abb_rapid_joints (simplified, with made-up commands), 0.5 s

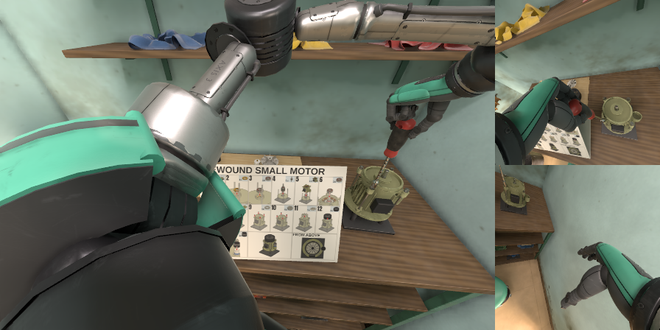R joints 113 105 -59 127 -72 100 -161, 260 -377 481, 0 0 -100, 99 14 0, 96, tips 15 -12 123, 21 106 124, 4 106 125, -13 107 122, -28 104 102. L joints 122 29 -110 88 80 -105 132, 543 182 394, 23 -2 -97, -20 -98 -3, 14, tips 15 -27 124, 15 -67 125, 7 -45 63, -10 -43 56, -22 -42 51. Torso joints 415. Base. Head 57 39. Camera 51 71 586, 42 65 -63, 84 -55 -1
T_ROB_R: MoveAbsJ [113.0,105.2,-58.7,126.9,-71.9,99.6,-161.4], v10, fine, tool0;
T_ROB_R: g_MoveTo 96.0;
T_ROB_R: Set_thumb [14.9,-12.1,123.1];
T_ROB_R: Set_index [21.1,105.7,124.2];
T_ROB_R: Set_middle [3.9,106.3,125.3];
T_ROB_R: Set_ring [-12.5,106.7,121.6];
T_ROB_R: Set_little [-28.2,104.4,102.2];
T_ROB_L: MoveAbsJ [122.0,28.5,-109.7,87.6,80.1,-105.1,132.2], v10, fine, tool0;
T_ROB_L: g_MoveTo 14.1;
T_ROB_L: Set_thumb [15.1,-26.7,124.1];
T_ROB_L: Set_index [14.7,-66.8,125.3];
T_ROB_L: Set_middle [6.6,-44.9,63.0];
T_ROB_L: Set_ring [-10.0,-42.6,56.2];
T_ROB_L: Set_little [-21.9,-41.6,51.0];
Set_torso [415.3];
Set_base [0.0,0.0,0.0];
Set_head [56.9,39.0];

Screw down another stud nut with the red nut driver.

T_ROB_R: MoveAbsJ [113.1,105.2,-58.5,127.0,-71.8,99.7,-161.1], v10, fine, tool0;
T_ROB_L: MoveAbsJ [123.4,35.8,-110.4,98.4,73.2,-96.1,120.2], v100, fine, tool0;
T_ROB_L: g_MoveTo 0.0;
T_ROB_L: Set_thumb [19.4,-63.7,108.1];
T_ROB_L: Set_index [21.7,-29.3,108.1];
T_ROB_L: Set_middle [6.5,-45.2,63.4];
T_ROB_L: Set_ring [-10.1,-42.7,56.0];
T_ROB_L: Set_little [-21.5,-41.7,50.9];
Set_head [56.8,39.0];
